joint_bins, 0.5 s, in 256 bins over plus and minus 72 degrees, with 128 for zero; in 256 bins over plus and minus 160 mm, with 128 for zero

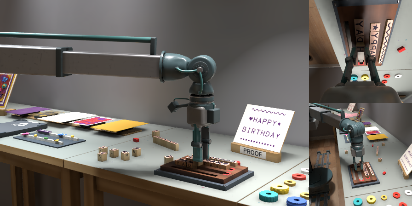R joints 65 88 253 253 0 -88 -155, 454 -876 61, 0 0 -100, 100 0 0, 21. Torso joints 635. Base. Camera -551 -1499 381, 78 61 -15, 61 -79 0

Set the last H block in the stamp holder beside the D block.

128 127 127 127 128 129 128 29 128 128 128 128
